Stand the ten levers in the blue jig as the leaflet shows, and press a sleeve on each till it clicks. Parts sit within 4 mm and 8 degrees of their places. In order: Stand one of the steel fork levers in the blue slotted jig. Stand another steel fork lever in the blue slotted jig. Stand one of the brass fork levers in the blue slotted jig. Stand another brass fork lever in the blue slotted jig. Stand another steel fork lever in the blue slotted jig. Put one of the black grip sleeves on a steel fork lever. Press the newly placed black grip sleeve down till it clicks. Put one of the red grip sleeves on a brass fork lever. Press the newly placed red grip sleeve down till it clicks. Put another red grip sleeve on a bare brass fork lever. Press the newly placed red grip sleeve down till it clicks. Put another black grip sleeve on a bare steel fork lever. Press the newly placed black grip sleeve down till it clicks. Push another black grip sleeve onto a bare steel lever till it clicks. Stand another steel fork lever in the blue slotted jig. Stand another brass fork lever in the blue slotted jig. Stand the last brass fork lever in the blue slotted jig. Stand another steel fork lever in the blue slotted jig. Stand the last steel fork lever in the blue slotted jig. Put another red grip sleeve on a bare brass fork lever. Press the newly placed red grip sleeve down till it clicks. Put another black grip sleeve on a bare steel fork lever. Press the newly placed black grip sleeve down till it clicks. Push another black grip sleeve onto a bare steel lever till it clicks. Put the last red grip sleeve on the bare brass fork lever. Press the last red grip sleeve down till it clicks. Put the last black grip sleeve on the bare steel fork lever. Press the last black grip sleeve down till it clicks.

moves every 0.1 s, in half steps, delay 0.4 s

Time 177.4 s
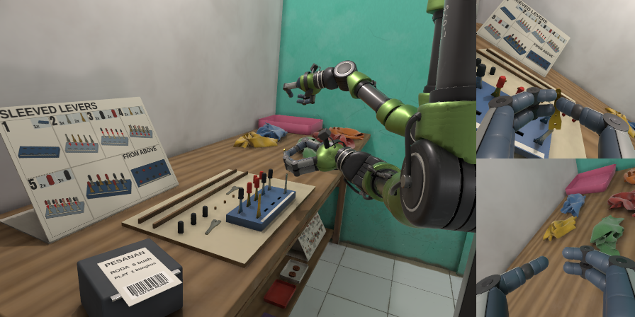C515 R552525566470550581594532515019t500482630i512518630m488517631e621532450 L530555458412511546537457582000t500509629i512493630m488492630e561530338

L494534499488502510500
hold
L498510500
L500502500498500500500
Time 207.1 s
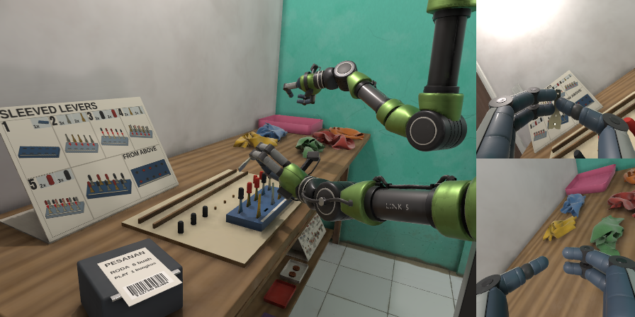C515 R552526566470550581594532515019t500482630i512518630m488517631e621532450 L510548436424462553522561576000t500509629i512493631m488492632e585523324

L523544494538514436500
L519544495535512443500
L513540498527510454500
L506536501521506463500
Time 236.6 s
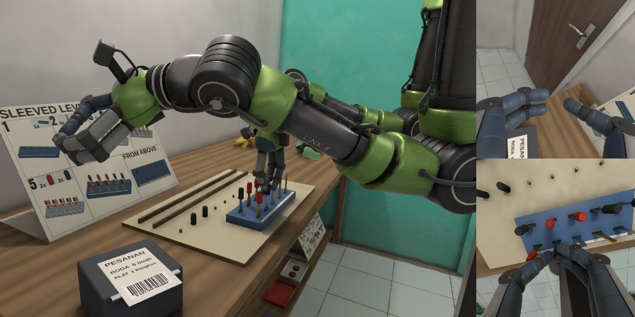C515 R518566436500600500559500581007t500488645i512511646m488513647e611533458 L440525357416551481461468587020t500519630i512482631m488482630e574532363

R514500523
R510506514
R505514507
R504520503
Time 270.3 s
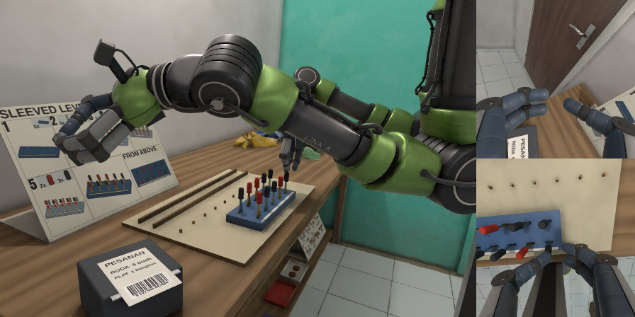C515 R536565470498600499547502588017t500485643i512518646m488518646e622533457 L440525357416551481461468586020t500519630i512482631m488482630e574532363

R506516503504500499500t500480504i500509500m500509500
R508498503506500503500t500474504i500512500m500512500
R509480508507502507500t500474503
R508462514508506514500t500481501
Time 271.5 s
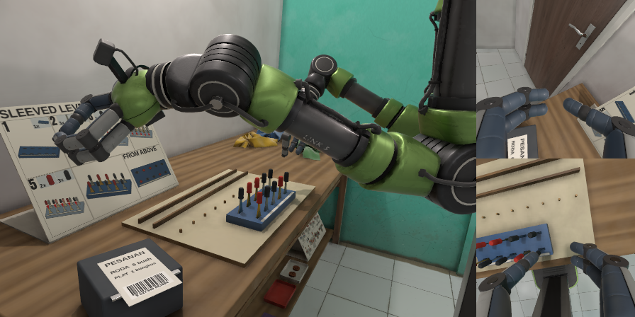C515 R538554481481598507559505581047t500466646i512530647m488530647e628532453 L440525357416551481461468587020t500519630i512482631m488482630e574532363

R529456631526552535500
R529456633530550534500
R529458633533548532500
R526458635533546530500
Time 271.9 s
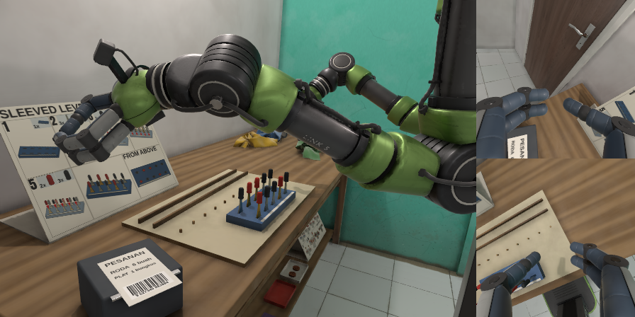C515 R542546502465591523578514562045t500468646i512530647m488530647e632531445 L440525357416551481461468587020t500519630i512482631m488482630e574532363

R526456637534544526500
R526454639534542524500
R525458633533538520500
R522460624529534518500
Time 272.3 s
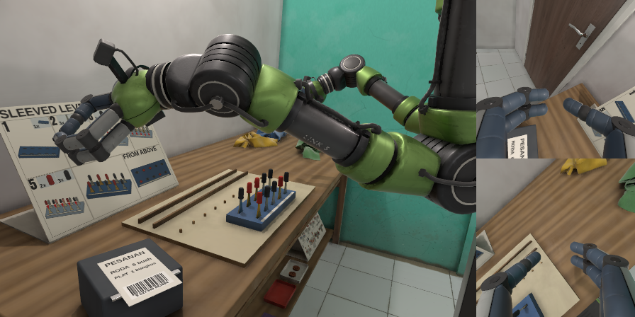C515 R546539525458578547588522541045t500468646i512530647m488530647e631530439 L440525357416551481461468587020t500519630i512482631m488482630e574532363

R519466607524528513500
R516470590519522509500
R514478568515516507500
R511482549
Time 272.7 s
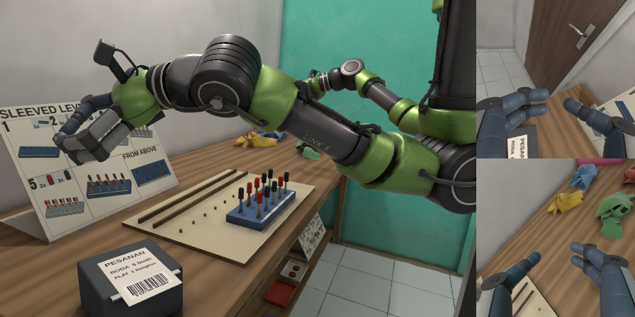C515 R550532548462562569593528525045t500468646i512530647m488530647e627531441 L440525357416551481461468587020t500519630i512482631m488482630e574532363

R507488530508506503500
hold
R503498505
hold
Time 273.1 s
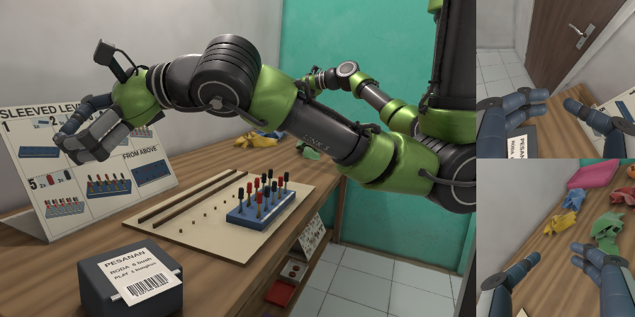C515 R553527562468552579593531517045t500468646i512530647m488530647e623532448 L440525357416551481461468587020t500519630i512482631m488482630e574532363

hold
hold
hold
hold
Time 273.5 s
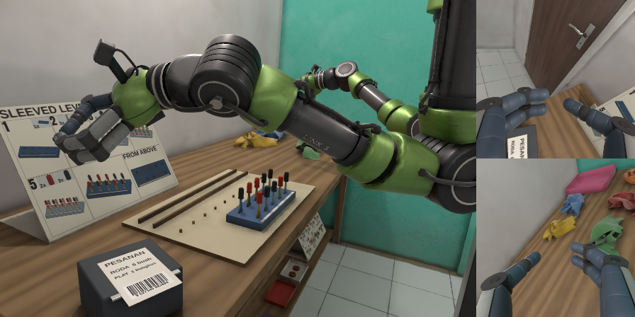C515 R553526565469550581593532516045t500468646i512530647m488530647e622532449 L440525357416551481461468587020t500519630i512482631m488482630e574532363

hold
hold
hold
hold
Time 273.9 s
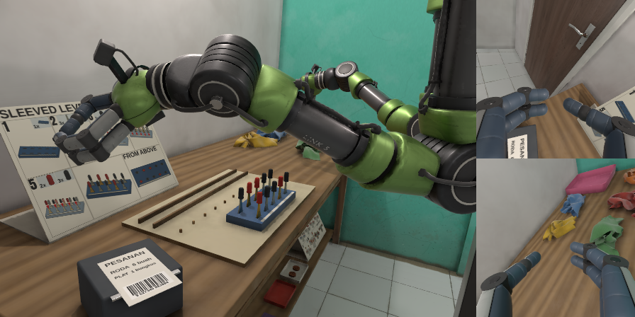C515 R553526565469550581593532516045t500468646i512530647m488530647e621532449 L440525357416551481461468587020t500519630i512482631m488482630e574532363

hold
hold
hold
hold
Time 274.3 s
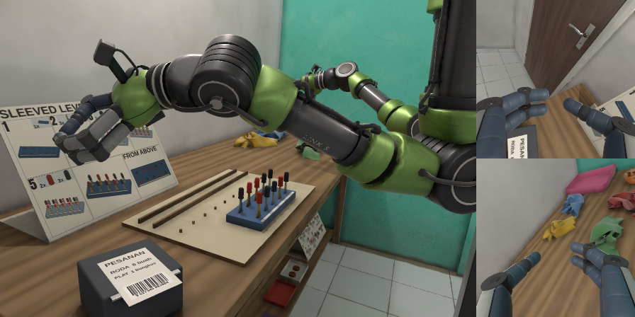C515 R553526565469550581593532516045t500468646i512530647m488530647e621532449 L440525357416551481461468587020t500519630i512482631m488482630e574532363

done
